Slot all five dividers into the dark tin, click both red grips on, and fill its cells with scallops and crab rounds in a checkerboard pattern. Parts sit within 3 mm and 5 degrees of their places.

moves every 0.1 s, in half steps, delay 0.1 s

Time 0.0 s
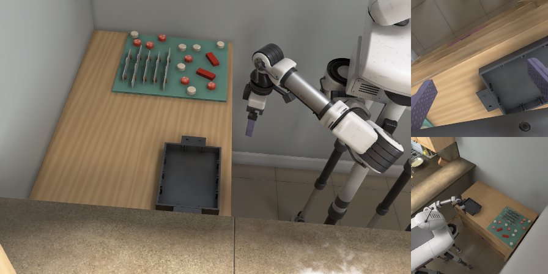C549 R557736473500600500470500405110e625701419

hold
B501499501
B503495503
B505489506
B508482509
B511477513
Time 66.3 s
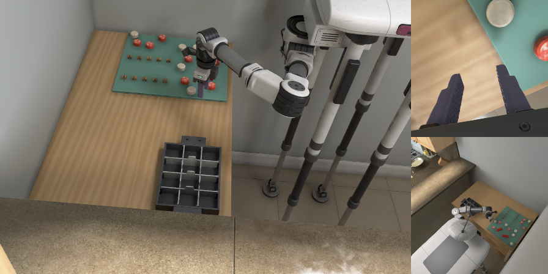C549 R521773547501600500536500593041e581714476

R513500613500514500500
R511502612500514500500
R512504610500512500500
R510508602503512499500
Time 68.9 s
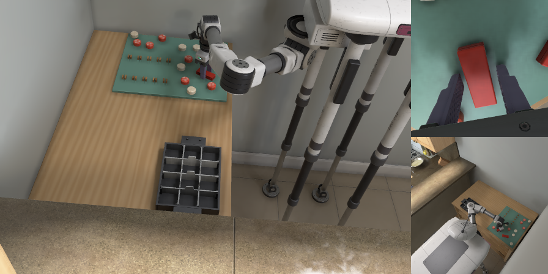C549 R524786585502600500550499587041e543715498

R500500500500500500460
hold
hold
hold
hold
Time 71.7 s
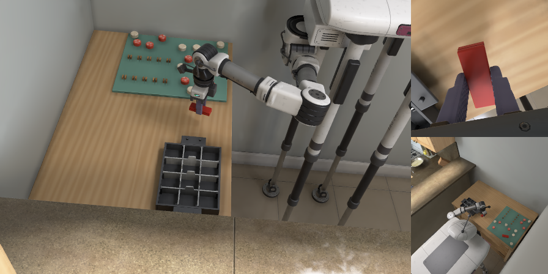C549 R519772516502600501532499595027e598718472

R490500384497490501500
R490500384497490501500
R490500384498490499500
R490500384498490499500
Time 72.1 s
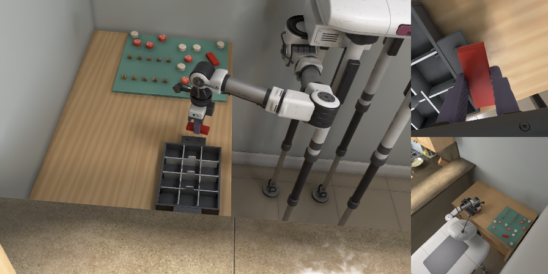C549 R517772490502600500524499597027e605720472

R490500384498490499500
R490498384497490501500
R490498384497492501500
R490498384498492499500
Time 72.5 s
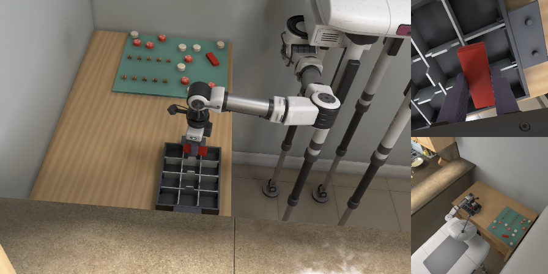C549 R515772470502600500518499598027e605720472

R490500384500490500500
R488498383497490501500
R488498383497490501500
R490498384498492499500
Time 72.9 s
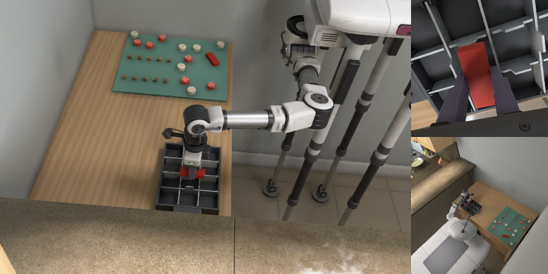C549 R513772446502600501512499599027e599721472

R490504390498492499500
R490508403497492501500
R491514428497494501500
R493518454498496499500
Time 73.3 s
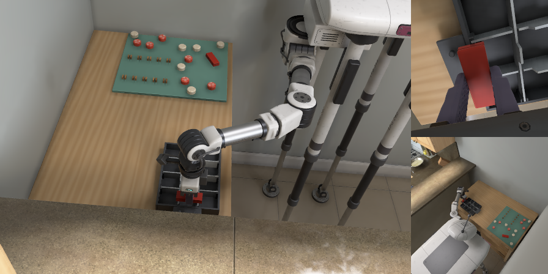C549 R512773425502600501506498600027e586722473

R494518479
R496512492
hold
R500502500
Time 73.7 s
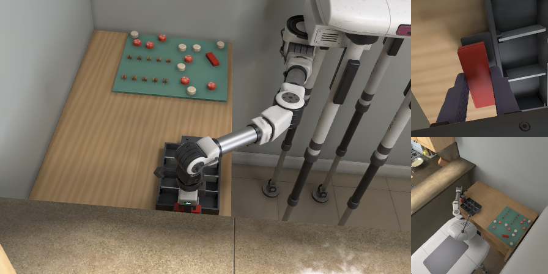C549 R511777419503600501504499600027e580724475

hold
hold
hold
R499500502
R498502506
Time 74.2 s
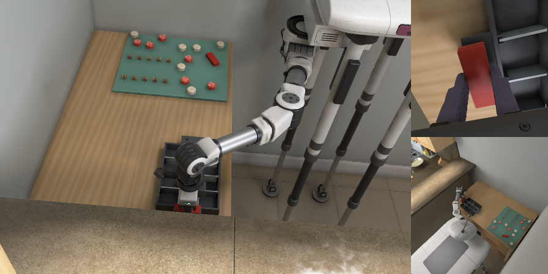C549 R511777419503600501504499600027e581724475

R498506506
R499510504
R499512502
R500512500
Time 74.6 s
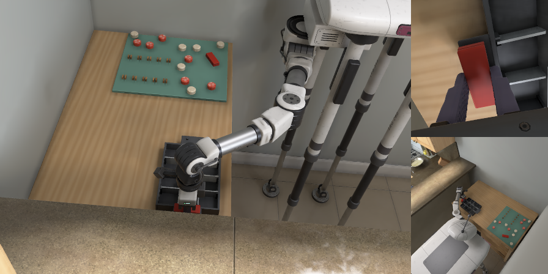C549 R511778420503600501504499600027e581725474

R500510500
R500510500
R500514500
R500514500
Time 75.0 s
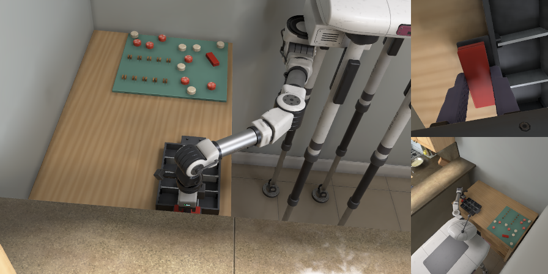C549 R511780419503600501504499600027e581726474

R500512500
R500516500
R500520500500500500500
R500524500
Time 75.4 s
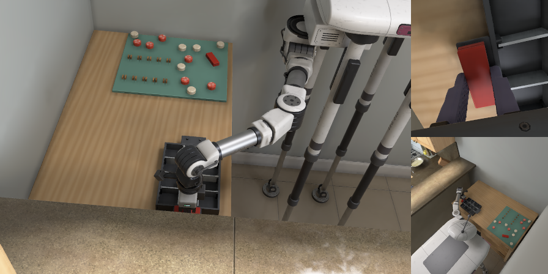C549 R511781419502600500504499600027e582726474

R500528500
R500530500
R499532502
R499534502
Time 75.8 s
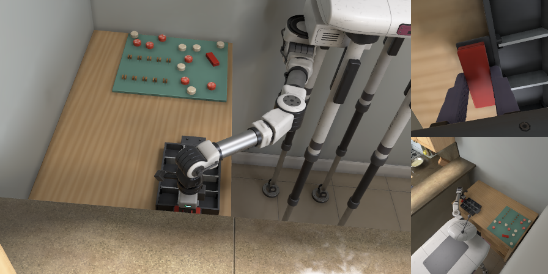C549 R511781419502600501504499600027e582727474

R499536502
R500540500
R499542502
R499544502
R499546502
R499506497
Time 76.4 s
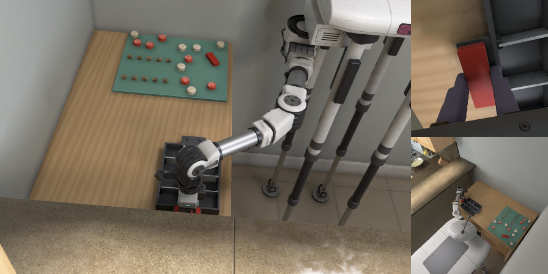C549 R511781419502600500504500600027e582727474

R498506499
hold
hold
hold
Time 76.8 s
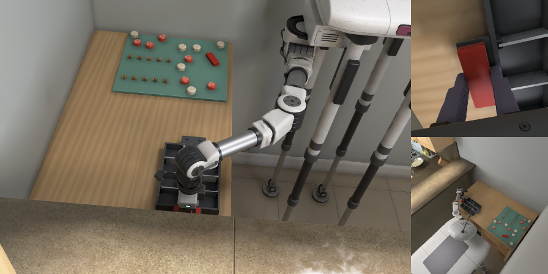C549 R511781419502600500504499600027e582727474

hold
R499504502
R499502502
R499500502
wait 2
R499498502500500500510
R499498502500500500509
hold
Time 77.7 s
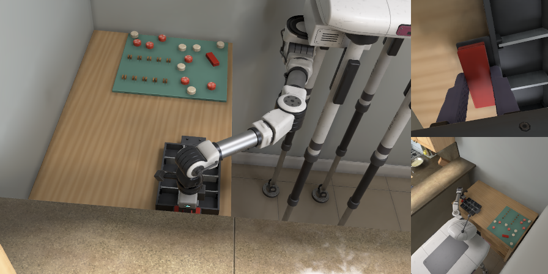C549 R511781419502600500504500600027e582726474

hold
R500500500
hold
R501496498
R500488500
R500476506
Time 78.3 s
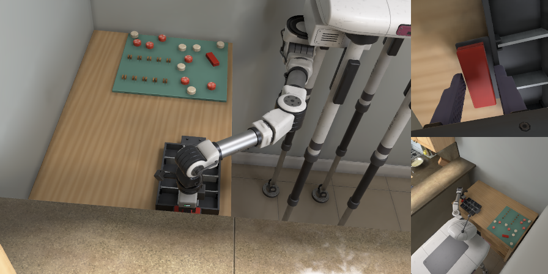C549 R511781420502600500504499600036e582726474

R501468517500502500500
R505466537500506500500
R508472563500510500500
R510484589502514501505
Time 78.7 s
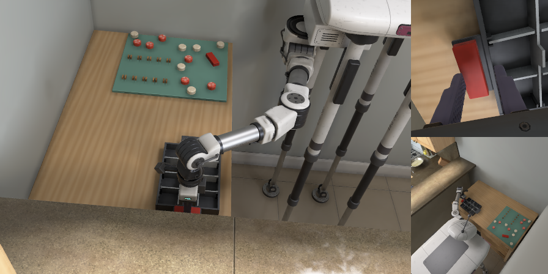C549 R511775423502600500506500600036e585723474

R511494606503518499500
R513500615503520499500
R511502619502518501500
R511502619502518501500
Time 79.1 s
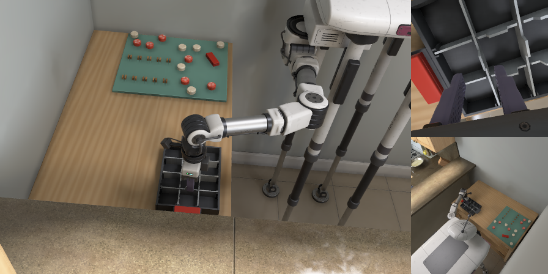C549 R513773442502600500517500599041e598721472

R511502619502518501500
R511502619503520499500
R512502617503520499500
R512500617503518499500
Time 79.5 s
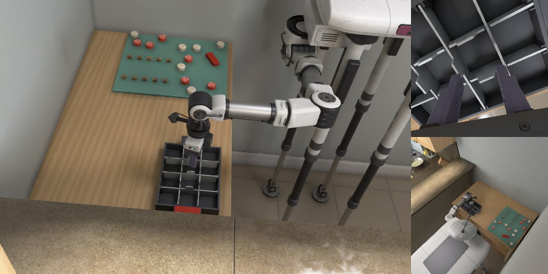C549 R516773465502600499530500596041e605720472

R512500617502518501500e504504499
R511502619502518501500
R511502619502520501500
R512502617502520501500
